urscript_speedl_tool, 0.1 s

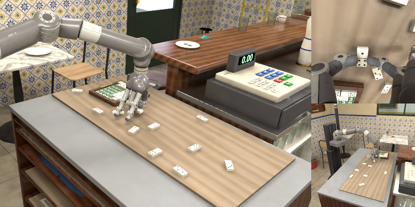R -36 699 1361, -4 100 -5, -53 -6 -85, 17, tips 0 -23 158, 30 114 166, 0 18 160, -30 112 167. Base. Camera 738, 3 44 90, 100 -7 0

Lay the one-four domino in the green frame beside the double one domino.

speedl(in_tool([-0.101, -0.097, -0.045, 0.08, 0.03, -1.79]), a=5)
rq_move(250)
set_thumb([0.000, 0.000, 0.000])
set_index([0.000, 0.000, 0.000])
set_middle([0.000, 0.000, 0.000])
set_ring([0.000, 0.000, 0.000])
set_base([0.000, 0.000, 0.00])
